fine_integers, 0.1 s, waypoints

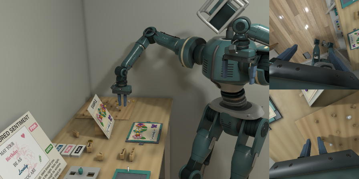R 302 -552 72, 0 -2 -100, 50 -87 2, 23. L 319 240 408, 0 0 -100, 0 -100 0, 110. Base. Camera 1398 903 790, -60 -73 -33, -76 65 -4
30238,-55153,7214,30175,8106,-1,2265,31857,23958,40777,31407,29,7,11000,0,0,0

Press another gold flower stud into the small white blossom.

24233,-67861,6342,30347,7154,-97,2265,31867,23914,40798,31410,28,10,11000,-2,14,-2
